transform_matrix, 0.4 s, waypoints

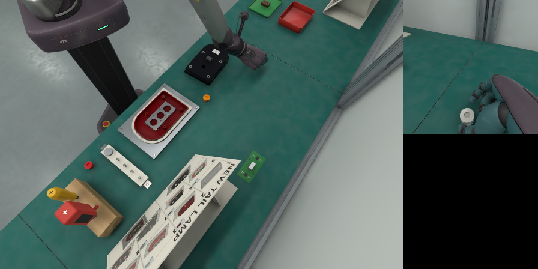R 306 615 32, -28 50 -82, 87 50 0, 24, tips 15 20 125, 15 74 125, 6 43 74, -10 40 66, -21 39 59. Base. Camera 773 98 753, -34 18 -92, 47 88 0
matrix: -0.414 0.865 -0.283 0.306 0.709 0.502 0.496 0.615 0.571 0.005 -0.821 0.032; gripper: 0.024; thumb: 0.015 0.020 0.125; index: 0.015 0.074 0.125; middle: 0.006 0.043 0.074; ring: -0.010 0.040 0.066; little: -0.021 0.039 0.059
base: 0.000 0.000 0.000

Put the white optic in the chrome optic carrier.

matrix: -0.414 0.866 -0.282 0.307 0.709 0.501 0.496 0.615 0.571 0.005 -0.821 0.022; thumb: 0.015 0.019 0.125; little: -0.022 0.039 0.059
